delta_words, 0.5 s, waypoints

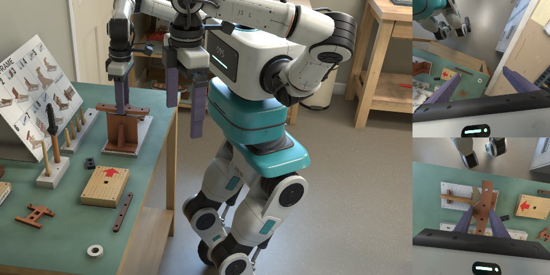R -231 715 1301, 0 100 0, -11 0 -99, 47. L -22 485 852, 0 100 0, 42 0 -91, 128. Base. Camera 864, 3 53 85, 100 -6 0

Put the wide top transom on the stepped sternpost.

R down 12 close 10
